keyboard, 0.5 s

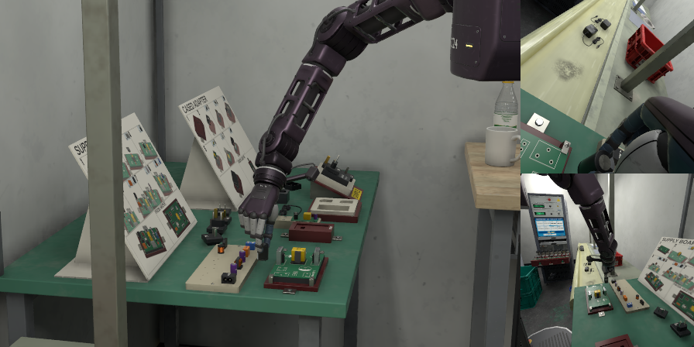R 9 504 1600, -1 100 0, -41 0 -91, 8, tips 13 25 104, 13 54 106, 6 37 53, -9 35 47, -18 35 42. Base. Camera 579, 0 22 98, 100 -1 0

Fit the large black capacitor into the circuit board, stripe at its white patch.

> d52 f3 w11 q46 x8
